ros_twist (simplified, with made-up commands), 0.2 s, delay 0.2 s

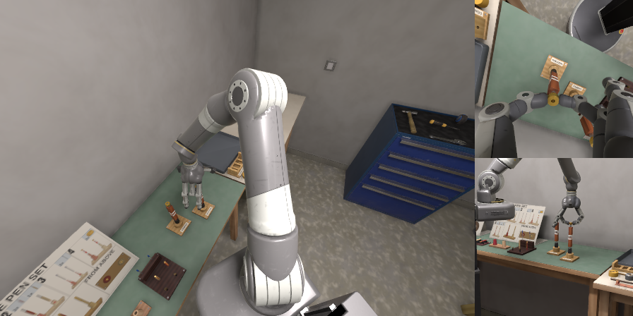R 550 43 1084, 0 0 -100, -84 55 0, 16, tips 0 -22 157, 30 98 175, 0 17 160, -30 95 176. Base. Camera 10 118 1834, 60 -33 -73, -48 -88 0

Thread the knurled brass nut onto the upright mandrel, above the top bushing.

twist: {linear: {x: 0.002, y: 0.002, z: 0.000}, angular: {x: 0.00, y: 0.00, z: -2.04}}
gripper: {position: 0.001}
thumb: {thumb_x: 0.000, thumb_y: 0.000, thumb_z: 0.000}
index: {index_x: 0.000, index_y: 0.000, index_z: 0.000}
middle: {middle_x: 0.000, middle_y: 0.000, middle_z: 0.000}
ring: {ring_x: 0.000, ring_y: 0.000, ring_z: 0.000}
cmd_vel: {linear: {x: 0.000, y: 0.000}, angular: {z: 0.00}}
